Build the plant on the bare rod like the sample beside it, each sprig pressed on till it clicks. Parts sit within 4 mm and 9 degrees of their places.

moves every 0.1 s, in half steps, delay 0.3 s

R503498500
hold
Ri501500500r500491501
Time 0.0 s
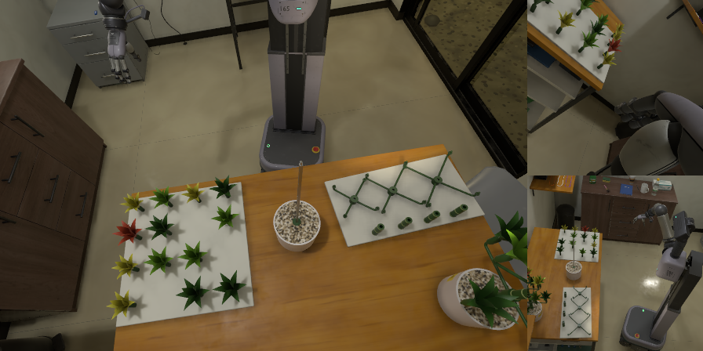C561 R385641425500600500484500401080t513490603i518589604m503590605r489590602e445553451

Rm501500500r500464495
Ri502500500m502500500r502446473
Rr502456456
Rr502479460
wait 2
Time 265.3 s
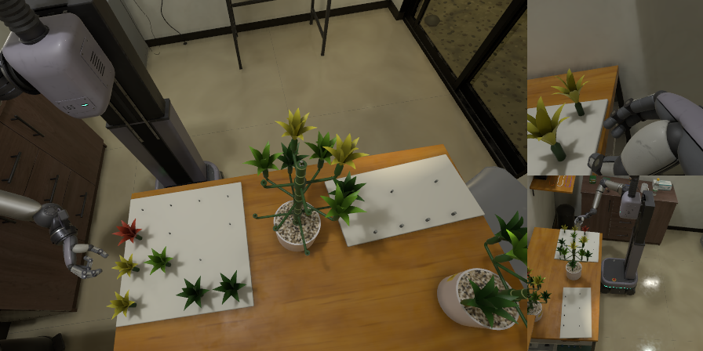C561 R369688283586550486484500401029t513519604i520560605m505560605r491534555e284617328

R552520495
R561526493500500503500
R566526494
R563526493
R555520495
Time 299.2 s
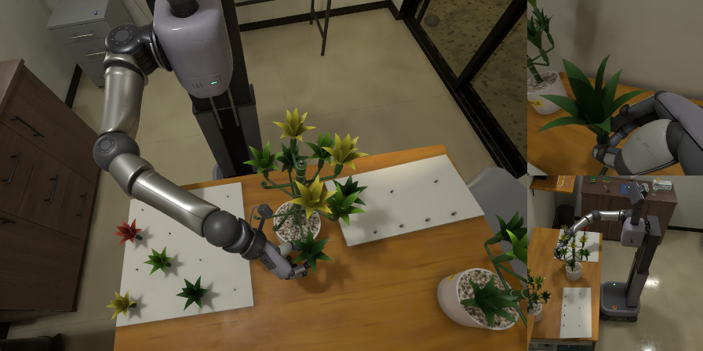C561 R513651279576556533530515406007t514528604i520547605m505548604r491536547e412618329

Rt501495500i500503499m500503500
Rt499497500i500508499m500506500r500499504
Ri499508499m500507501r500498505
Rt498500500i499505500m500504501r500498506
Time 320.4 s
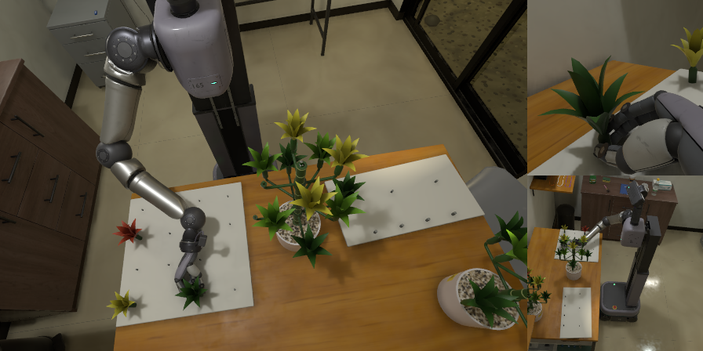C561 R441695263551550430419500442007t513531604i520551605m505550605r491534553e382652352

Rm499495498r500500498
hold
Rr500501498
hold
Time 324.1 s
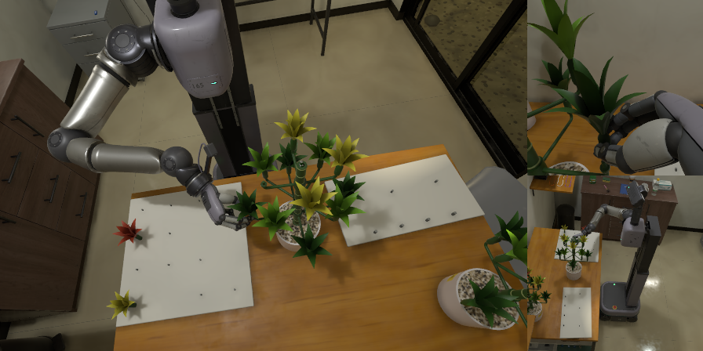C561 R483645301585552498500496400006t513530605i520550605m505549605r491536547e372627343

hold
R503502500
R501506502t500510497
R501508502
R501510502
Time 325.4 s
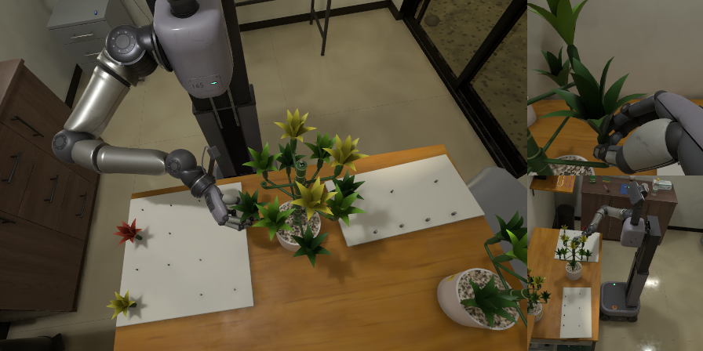C561 R483649302586552498500497400007t512530605i520550605m505550605r491536547e372630344

R501502504t501513496i499494498m500495498
R498506507t502519492i498491496m500492496
R498514507t502520492i498490496m500491496e497516510
R499518506t502520492
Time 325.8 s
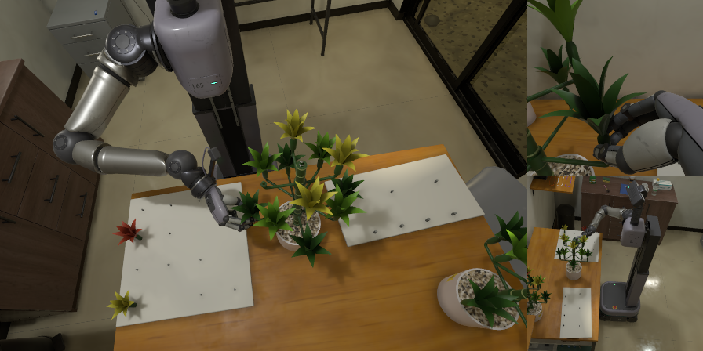C561 R483650302586552498500497400007t512530605i520550605m505550605r491536547e372630344

R501522502t501520492
R503524500
R504526499
R504526499
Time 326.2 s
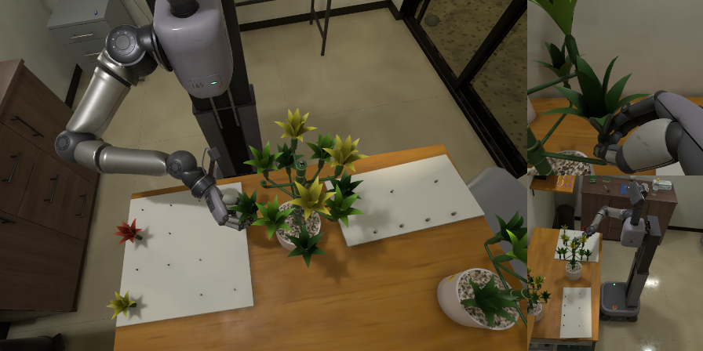C561 R482652303586551498500496400006t513531605i520550605m506549605r491536547e372632345

R504522499
hold
R506518498
Rt497519492i498489496
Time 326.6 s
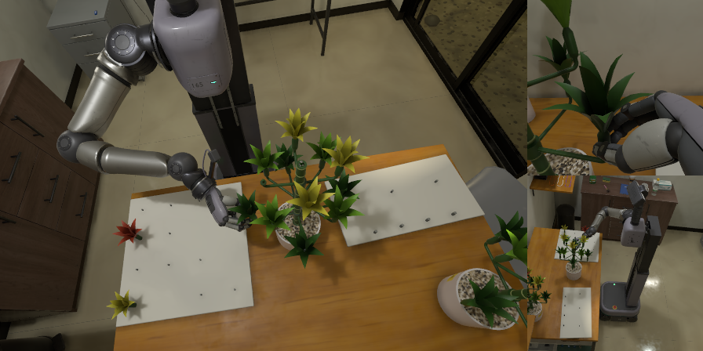C561 R482653303586551498500496400006t515531604i520550605m506549605r491536547e372633346

hold
hold
Rt496518492
hold
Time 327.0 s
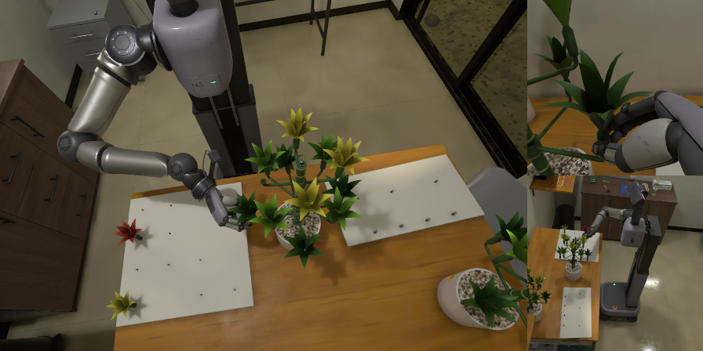C561 R482654303586551498500495400006t516531604i520551605m506549605r491536547e372633346

hold
hold
Rt495518493
hold
hold
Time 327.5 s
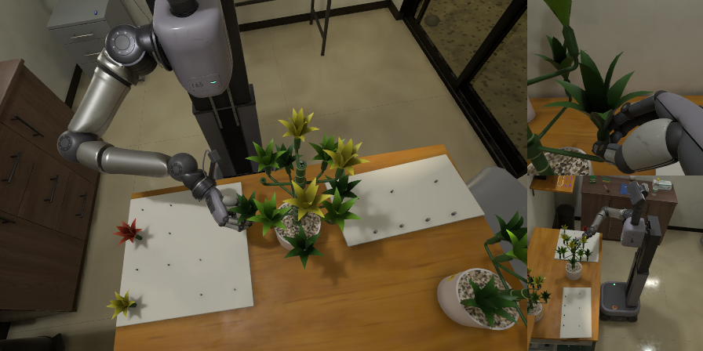C561 R482654303586551498500496400006t516531604i520551605m506549605r491536547e372633346

R507496499
R510480500t495514495i499492497m499494497
R510478500t498505498i500497499m500498499
Rt501499500i500501500m500501500
Rt502498500i500502500m501502500
Rt501497500i500504500m500503500
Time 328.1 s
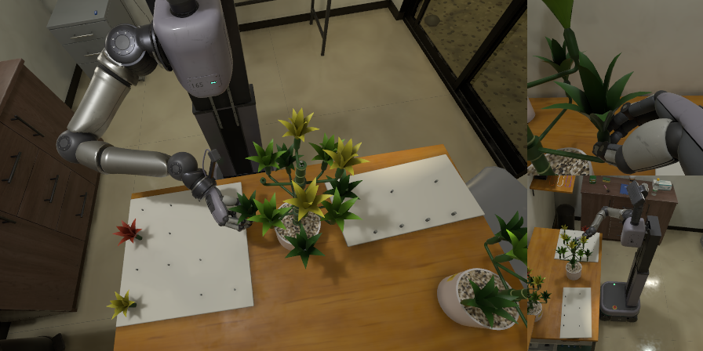C561 R482652303586552498500496400006t514531604i520550605m505549605r491536547e372632345

Rt501496500i500504500m500504500
Rt499495500m500505501r500499504
Rt498496500
Rm500502500r500499504
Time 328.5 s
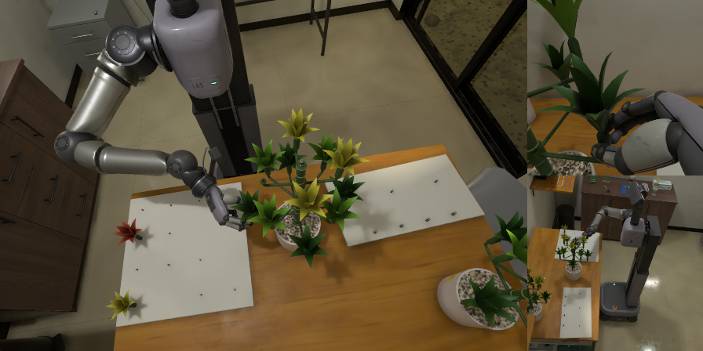C561 R483651303586552498500497400012t515528604i520554605m506552605r491536547e372631345

R501498502t498499500r500499505
R498498501t499496500i500503500m499503500
R486492501t499495500i500504500m499504500
R470490501498502501500r500500502
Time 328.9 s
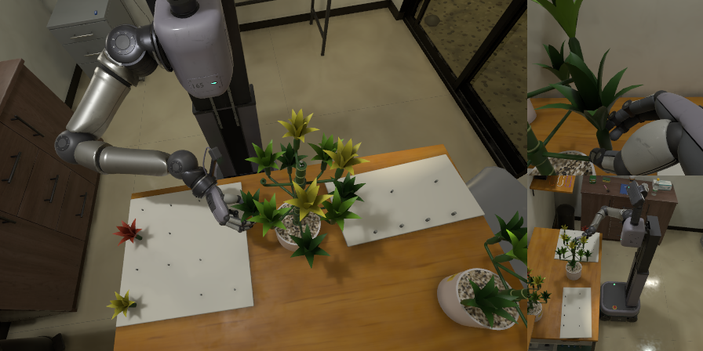C561 R483651303586552498500497400020t514523604i520556605m506556605r491535551e372631345

R458498495498510501500m500502500r500500501
R451512490500520500500
R445530482500532500500e479528532
R441540477500540500500
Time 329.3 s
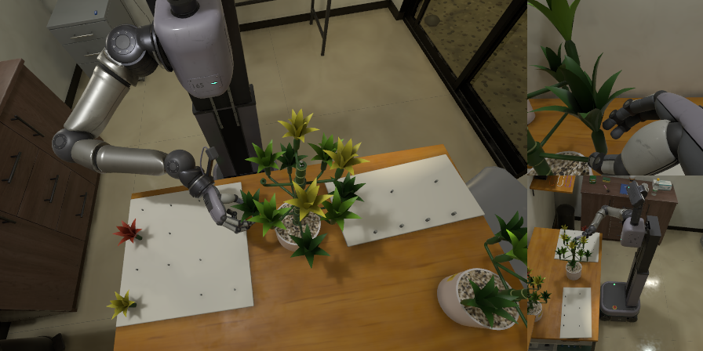C561 R479650303585552497499496400028t513519605i520560605m505560605r491534555e369629347

R436548474500546500500
R436550474500548500500
R436550474500548500500
R438552473500548500500
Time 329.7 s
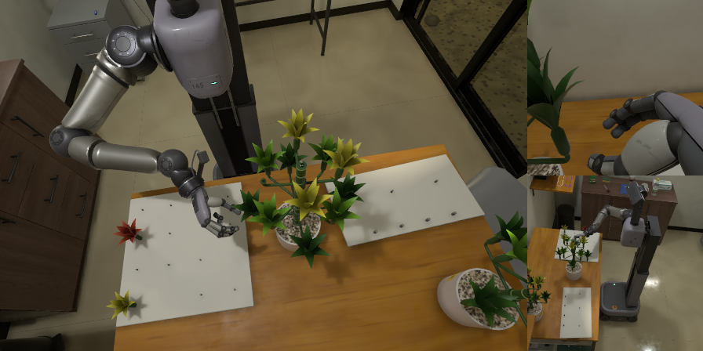C561 R469655299583552481480496402029t512519604i520560605m505560605r491534555e365634352

R439552471502548499500e508534519
R439552471502550499500
R439552471500550497500
R438552470499548498500
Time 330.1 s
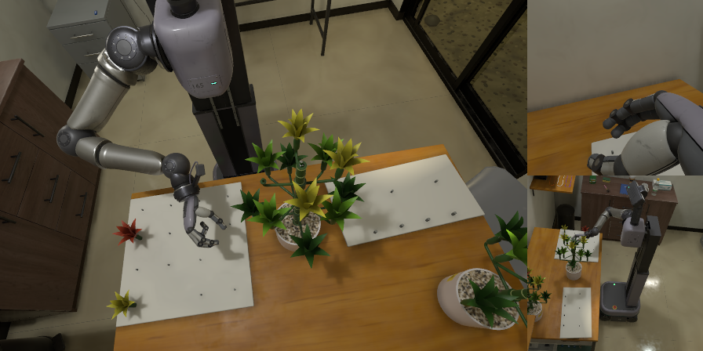C561 R457664293575552458453497412029t512519604i520560605m505560605r491534555e365639356

R440552469499548498500
R441552467502548499500
R442548469502548499500e530532502
R440544469500548500500e530530502
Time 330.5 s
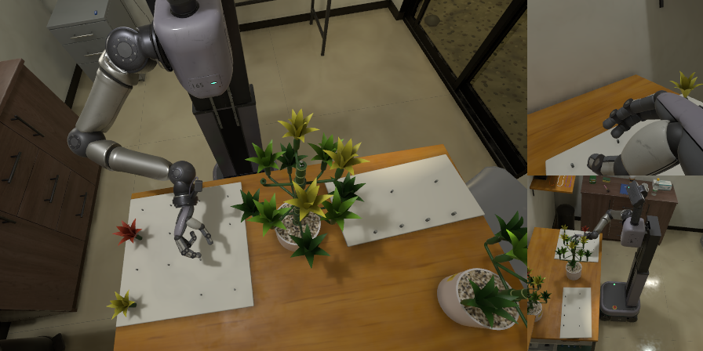C561 R447672288562551440431498427029t512519604i520560605m505560605r491534555e367644357

R432540472500548500500e525526503
R425534472500548500500e521518501
R416528474499548498500e516514500
R412524475499548498500
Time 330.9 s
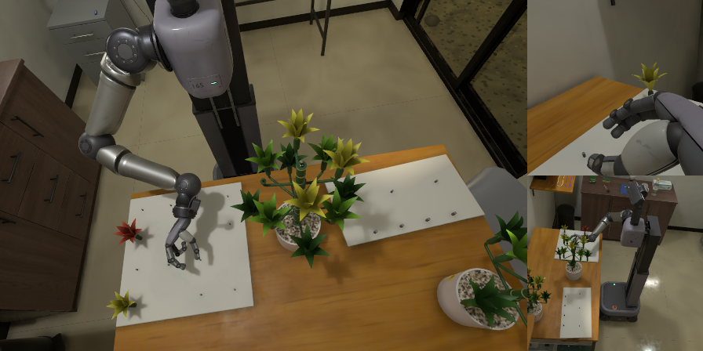C561 R434682280540551424412499453029t512519604i520560605m505560605r491534555e373650358

R407522476500550500500
R406520477500548500500
R407518476500546500500
R412516475500542500500e515504493
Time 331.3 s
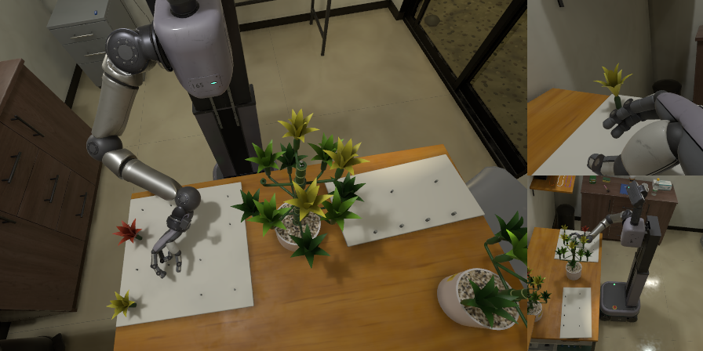C561 R418687275517550415402500481029t512519604i520560605m505560605r491534555e375651358

R430512476500534500500e517506492
R448510480500524500500
R472506487500514500500
hold
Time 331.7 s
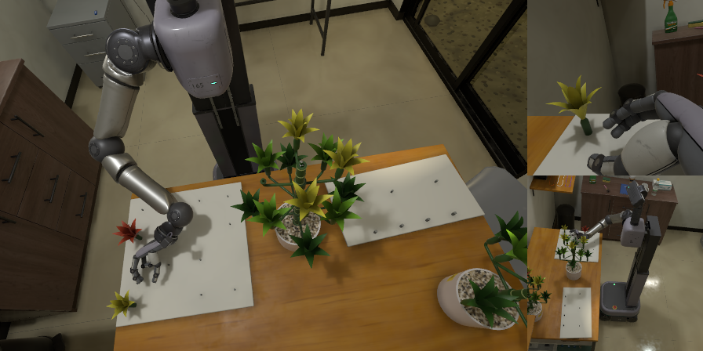C561 R401691271493550414400500508029t512519604i520560605m505560605r491534555e377652357

hold
hold
hold
hold
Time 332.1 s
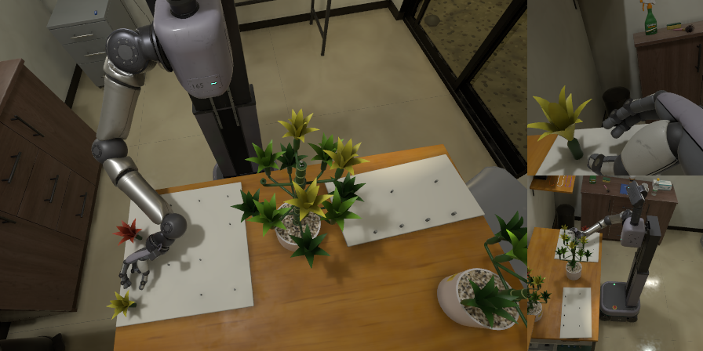C561 R396692268486550415401500516029t512519604i520560605m505560605r491534555e378652356

hold
R503498500
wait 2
R499504483
R498512466498500501500
R496518452
R496518452
R495516461
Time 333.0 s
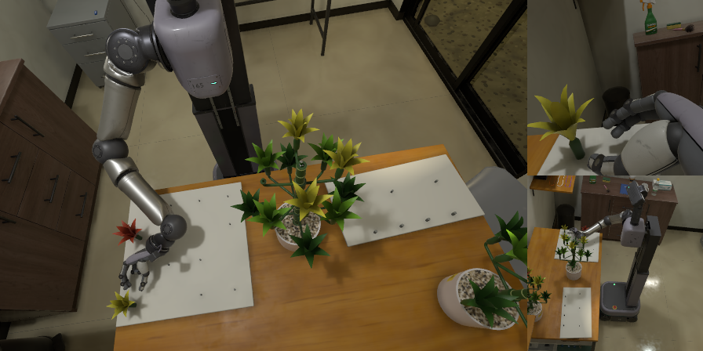C561 R395693266486550415401500516029t512519604i520560605m505560605r491534555e380652354

R497510470
R499506483
hold
hold
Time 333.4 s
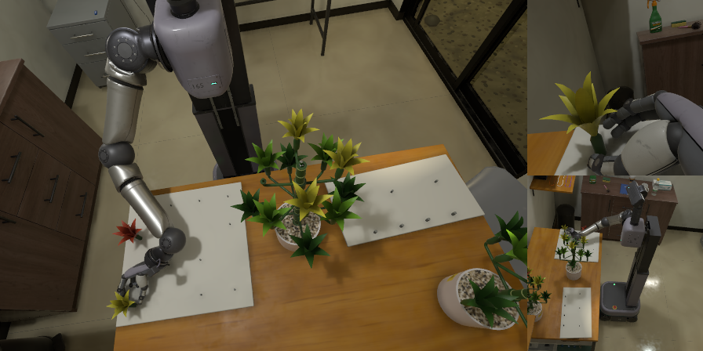C561 R394696258486550414401500516029t512519604i520560605m505560605r491534555e386652350

Rt500505500i500495500m500496500
Rm500495500
Rt500505500i500494500m500495500
Rt500505500i500494500m500495500
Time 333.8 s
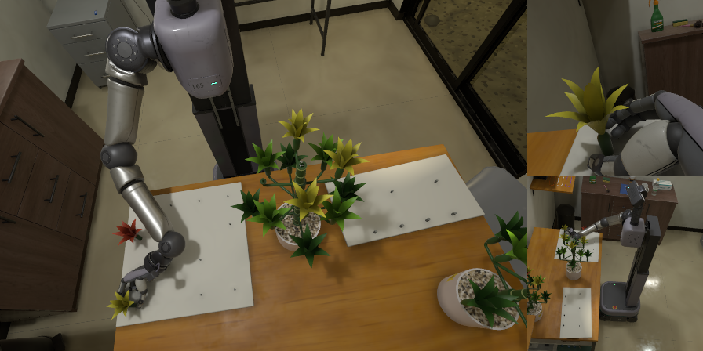C561 R394696257486550414401500516027t513519604i520559605m505560605r491534555e387652350

Ri500494500m500495500
Rt500504500i500494500m500495500
Rt500504500i500494500m500495500
Rt500505500i499499500m500495500
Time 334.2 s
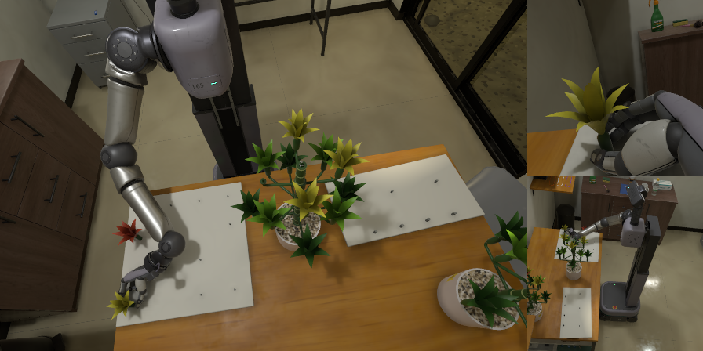C561 R394696257486550414401500516014t513525605i520552606m505553605r491534555e387652350

Rt500501499i499497499m500499499
Rt500505498i499495498m500498498r500500499
Rt501509496i499493497m500496497r500500497
Rt501510497
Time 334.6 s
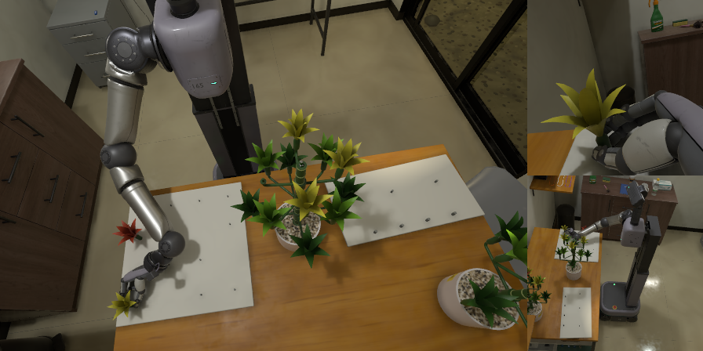C561 R394696257486550414401500516009t513528605i520550606m505550606r491534555e387652350

R501496502
R501484502r500500498
R501470502t501508498r500500498
R501458502i499495499r500500498
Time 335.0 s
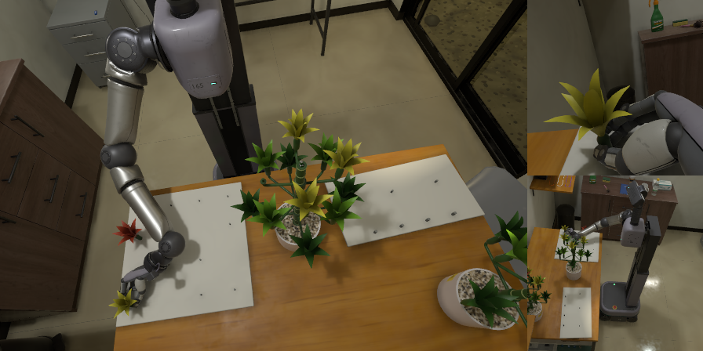C561 R394696257486550414401500516007t512529604i520548605m506550605r491534553e387652350

R501456502
R501468502r500500498
hold
hold
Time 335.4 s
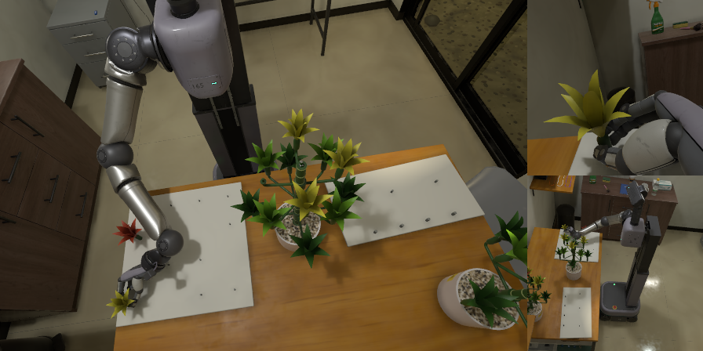C561 R394692257486550414401500516007t512529604i520548605m506549604r491534551e385650350

Rr500501498
hold
R504496502e501504504
R514482504500494500500e495502507
R527466509500490500500t502508497r500501499
R548442516500482500500
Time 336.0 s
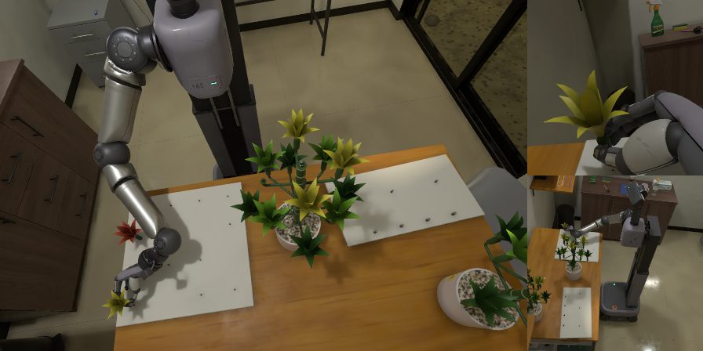C561 R394689257486550414401500516007t512529604i520548606m506549604r491535548e383649350

R566428522500474500500
R581416525500468500500
R589412526500466497500e477484500
R593410528500464497500e485484497
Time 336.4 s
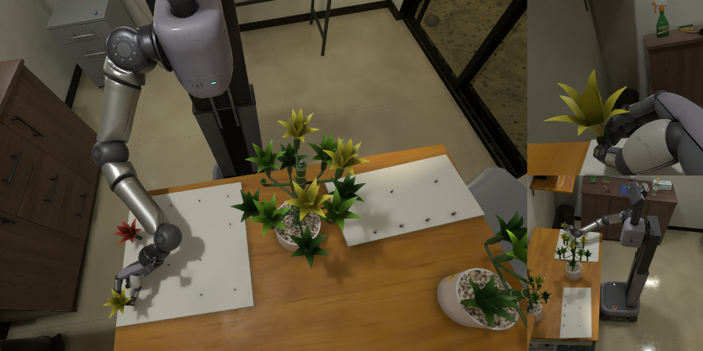C561 R398684258490550414401500511006t513529604i520548606m506549604r491536547e382649351

R595410527502462499500e491484492
R595410527500462500500e496480488
R595410527500462497500e502480483
R593410528502462496500e505480481
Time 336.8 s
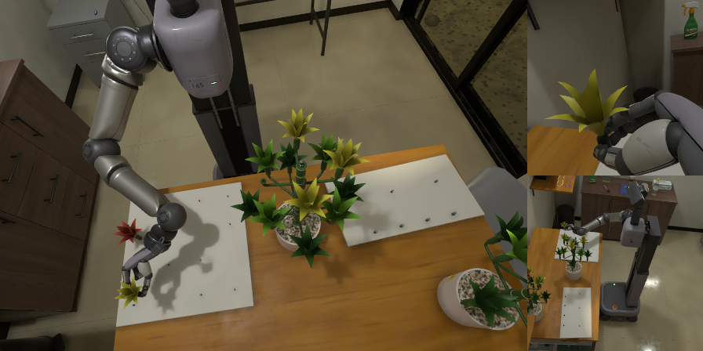C561 R416668263511550414401501488006t513529604i520548606m506549604r491536547e377645350

R592408530503462495500e508478478
R591408535503462495500e513478477
R589410539505460496500e514476476
R587412549505460496500e517476476
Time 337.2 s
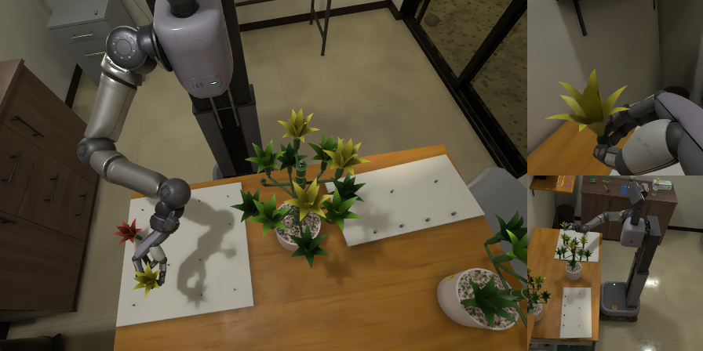C561 R433652268531551420406503466006t513529604i520548606m506549604r491536547e378641347

R584414556503460498500e517476476
R582414563502460499500e520476477
R581416564502458499500e515462473
R579416565502458499500e517450469
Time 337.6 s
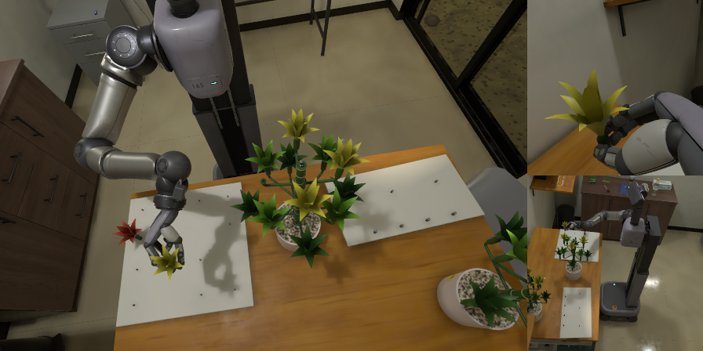C561 R449636276550552431417507445006t513529604i520548606m506549604r491536547e381637343

R579416565502458499500e518446468
R579418565502458499500e521440468
R581418564500458500500e529440469
R578424561500460500500e537448473
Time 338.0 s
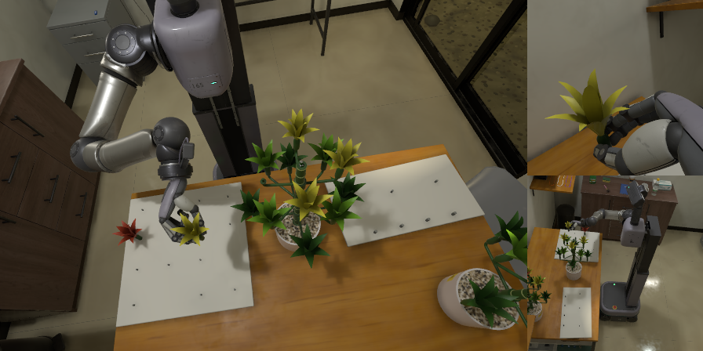C561 R463622287566552446433508426006t513529604i520548606m506549604r491536547e384630337

R573430557500464500500e543462477
R562446543502472499500
R546462530500480500500
R527480515
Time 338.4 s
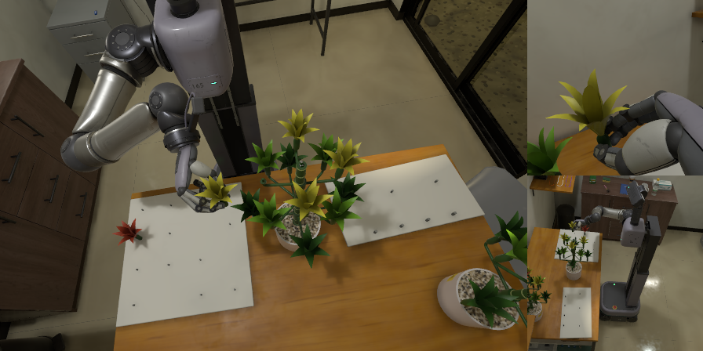C561 R477608298577552464453508412006t513529604i520548606m506549604r491536547e390620332

R513492507
R504498502500498500500
hold
hold
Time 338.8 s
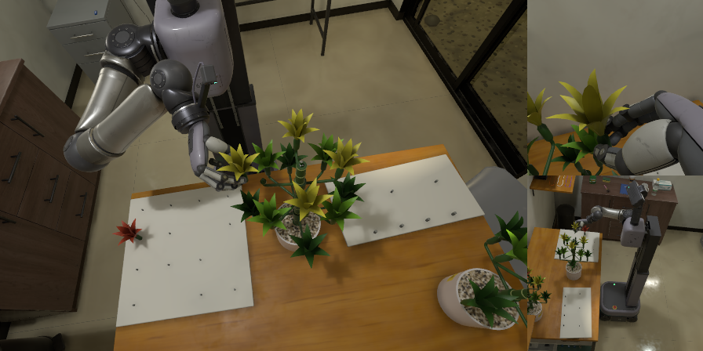C561 R485602304581552473464508407006t513529604i520548606m506549604r491536547e395618331

R514502504499490498500
R526506507498482497500
R532510508496478495500
R529510508496478498500
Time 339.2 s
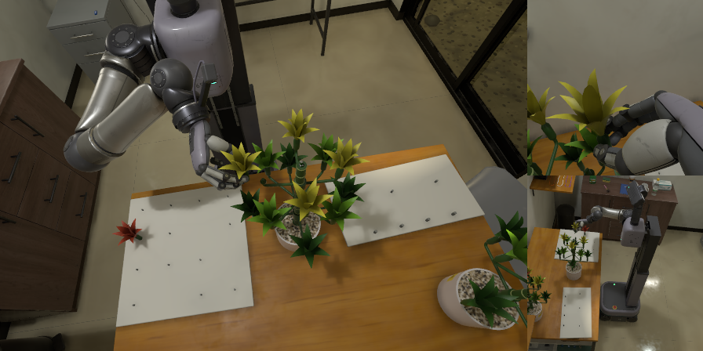C561 R485602304581552474464508407006t513529604i520548606m506549604r491536547e394618331

R522508505496482498500
R517508505497488500500
R511506504499494498500
hold
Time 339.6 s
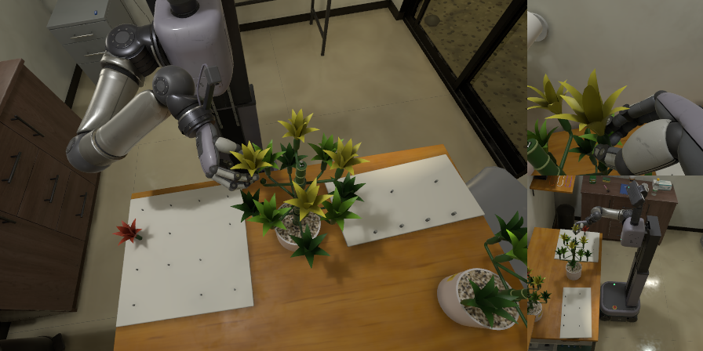C561 R490603305585550483477507403006t513529604i520548606m506549604r491536547e394620331

hold
hold
Rt501509498i499494498m499498500
hold
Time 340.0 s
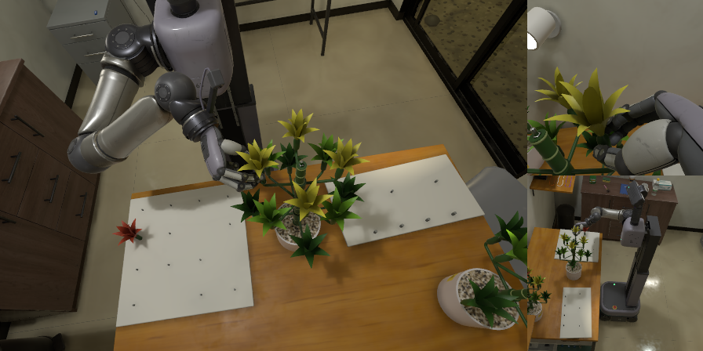C561 R491604305586549486481506402007t513528604i520548606m506549604r491536547e394621331

R501502502
R500504503
R500508503
R500508503
